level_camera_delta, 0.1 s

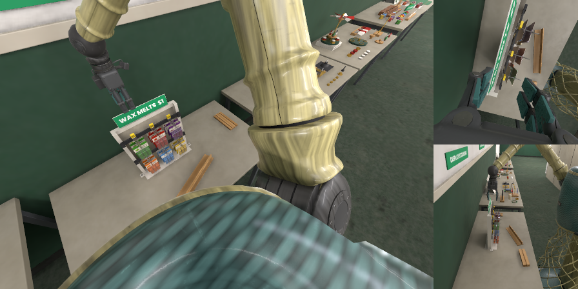R -379 432 528, 0 100 1, 67 1 -74, 60. Base. Head -43 54. Camera 937, 0 81 59, 100 0 0

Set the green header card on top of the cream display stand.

R531494464500500501500 B500500500
